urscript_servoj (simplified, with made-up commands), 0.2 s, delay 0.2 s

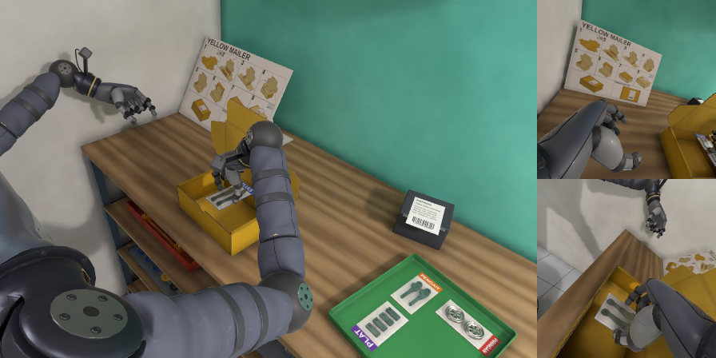R joints 54 7 -47 85 65 -85 -29, 522 72 925, 0 -1 -100, 8 100 -1, 30, tips 15 15 124, 15 76 125, 6 45 62, -10 43 56, -22 42 51. L joints 11 54 16 85 97 -74 20, 529 431 988, 9 -83 -55, -98 -17 10, 38, tips 15 -11 124, 15 -83 126, 6 -44 74, -10 -40 66, -21 -39 60. Torso joints 676. Base. Camera 62 -438 1501, 61 51 -61, 67 -74 6
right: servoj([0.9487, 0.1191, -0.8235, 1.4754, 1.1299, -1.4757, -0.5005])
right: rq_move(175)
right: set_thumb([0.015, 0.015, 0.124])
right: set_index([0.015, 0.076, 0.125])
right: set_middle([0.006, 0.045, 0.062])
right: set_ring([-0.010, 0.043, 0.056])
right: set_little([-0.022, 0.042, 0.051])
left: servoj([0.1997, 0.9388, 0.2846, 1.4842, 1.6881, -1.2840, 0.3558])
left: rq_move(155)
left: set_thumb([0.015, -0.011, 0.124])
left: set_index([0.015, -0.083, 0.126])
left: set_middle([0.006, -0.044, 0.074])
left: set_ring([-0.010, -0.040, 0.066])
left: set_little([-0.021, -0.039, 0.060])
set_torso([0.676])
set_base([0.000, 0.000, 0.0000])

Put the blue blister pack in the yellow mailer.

right: servoj([0.9594, 0.0734, -0.8390, 1.4305, 1.1144, -1.4526, -0.5043])
right: rq_move(214)
right: set_thumb([0.016, 0.030, 0.122])
right: set_index([0.016, 0.061, 0.123])
right: set_middle([0.006, 0.045, 0.063])
right: set_ring([-0.011, 0.042, 0.056])
left: servoj([0.2006, 0.9383, 0.2848, 1.4807, 1.6896, -1.2852, 0.3530])
left: rq_move(154)
left: set_middle([0.006, -0.043, 0.074])
left: set_ring([-0.011, -0.040, 0.066])
set_base([0.000, 0.000, 0.0005])
